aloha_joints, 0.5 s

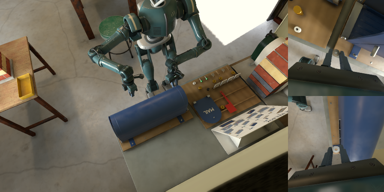R joints 81 74 -70 102 -95 99 -72, 440 -412 1012, 8 -6 -100, 98 16 7, 23. L joints 62 1 -84 89 44 -96 95, 427 -67 836, 30 6 -95, 19 -98 0, 23. Torso joints 392. Base. Camera 1036 -498 2023, -47 13 -87, 42 90 -9
[1.080, 0.024, -1.472, 1.560, 0.771, -1.678, 1.658, 0.21, 1.422, 1.289, -1.229, 1.781, -1.657, 1.728, -1.264, 0.21, 0.392, 0.000, 0.000, 0.000]

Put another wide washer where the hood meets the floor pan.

[1.081, -0.235, -1.470, 1.214, 0.737, -1.612, 1.612, 0.18, 1.305, 1.412, -1.268, 1.718, -1.691, 1.512, -1.819, 0.18, 0.392, 0.000, 0.000, 0.000]
